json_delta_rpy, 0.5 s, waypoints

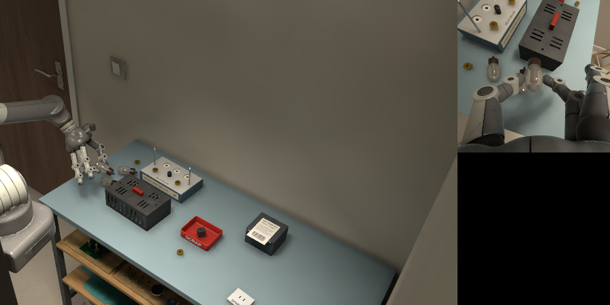R 577 55 121, 1 -68 -73, -99 -9 7, 33, tips 0 -29 176, 30 104 172, 0 27 178, -30 107 171. Base. Camera -629 -861 1272, 77 25 -58, 37 -93 9

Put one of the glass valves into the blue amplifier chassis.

{"arm": {"position": {"x": 77.6, "y": -76.1, "z": 71.1}, "rotation": {"roll": 28.7, "pitch": -5.1, "yaw": -7.4}, "grip": 0.11, "thumb": {"thumb_x": 0.0, "thumb_y": 28.3, "thumb_z": -11.1}, "index": {"index_x": 0.0, "index_y": -9.2, "index_z": 4.1}, "middle": {"middle_x": 0.0, "middle_y": -42.3, "middle_z": -20.1}, "ring": {"ring_x": 0.0, "ring_y": -3.6, "ring_z": 1.7}}}
